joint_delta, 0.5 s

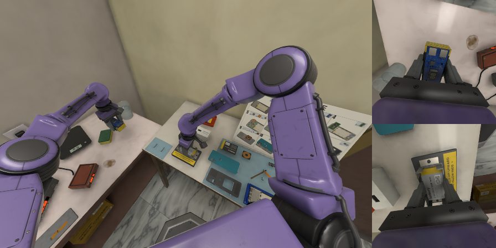R joints 132 12 25 111 -37 -43 20, 453 -141 38, 0 0 -100, -67 74 0, 46. L joints 99 11 54 34 -27 -96 88, 683 202 109, 0 0 -100, -67 74 0, 51. Torso joints 714. Base. Head -18 48. Camera 126 -24 628, 64 -21 -74, -31 -95 0

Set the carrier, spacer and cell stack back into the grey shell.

R495498497500494509499513 L514510495542494515517491 B500500500
